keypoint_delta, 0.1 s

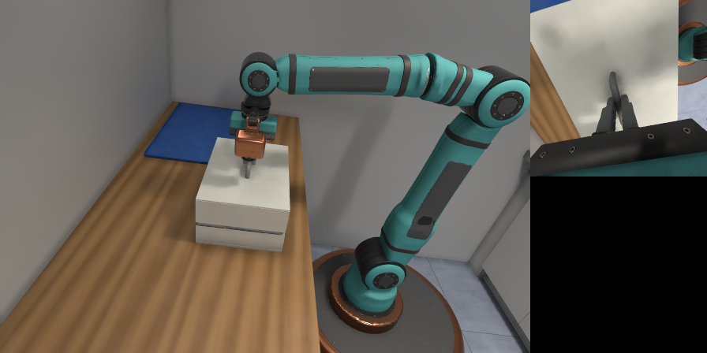R 13 450 749, 0 100 0, 100 0 -4, 11. Base. Camera 1442, 7 55 83, 99 -12 0

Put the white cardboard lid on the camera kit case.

R500506500511500499489500500 B500500500
